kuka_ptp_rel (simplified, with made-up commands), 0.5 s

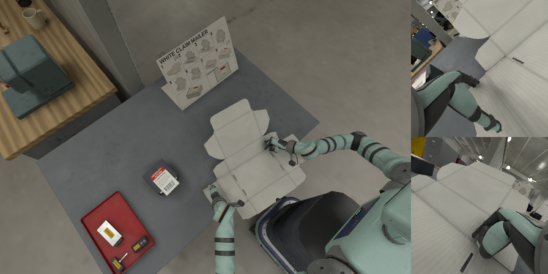R joints 44 37 -44 118 31 -78 96, 532 -45 819, 26 38 -89, 96 2 29, 0, tips 17 37 68, 15 38 104, 5 37 62. L joints 41 75 -34 112 81 -69 60, 517 289 820, -11 -12 -99, -99 14 9, 81, tips 13 10 103, 18 -89 104, 4 -90 105. Torso joints 175. Base. Camera 462 416 1887, 27 -24 -93, -65 -76 0

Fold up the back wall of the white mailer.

R: PTP_REL {A1 6.21, A2 3.45, A3 -1.86, A4 -9.55, A5 5.71, A6 14.91, A7 -10.52}
L: PTP_REL {A1 -0.02, A2 -0.10, A3 -0.06, A4 -0.11, A5 -0.06, A6 0.03, A7 -0.07}
L: SET_middle({middle_x -0.3, middle_y 0.0, middle_z 1.1})
